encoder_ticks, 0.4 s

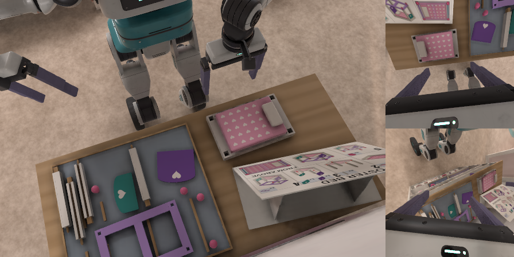R joints 45 91 -13 109 -55 100 -122, 345 -350 244, 14 47 -87, 43 76 48, 128. L joints 121 24 -99 83 -63 97 -121, 472 102 237, 0 0 -100, 0 -100 0, 128. Torso joints 297. Base. Camera 865 -142 963, -38 13 -92, 35 94 -1
2566,3083,1898,3293,1427,3181,663,128,3422,2316,923,2989,1336,3155,669,128,297,0,0,2048

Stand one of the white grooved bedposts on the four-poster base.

2835,2969,1621,3276,1400,3201,645,128,3427,2316,911,2993,1341,3145,668,128,300,0,0,2048
